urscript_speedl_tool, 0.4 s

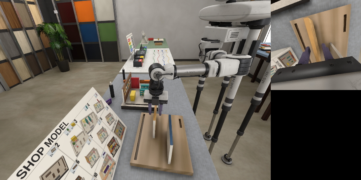R 82 430 517, 0 100 0, 98 0 -19, 40. Base. Camera 549, -2 49 87, 100 5 0

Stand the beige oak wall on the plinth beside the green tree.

speedl(in_tool([0.001, -0.001, 0.014, 0.00, 0.00, 0.00]), a=5)
rq_move(239)
set_base([0.000, 0.000, 0.000])
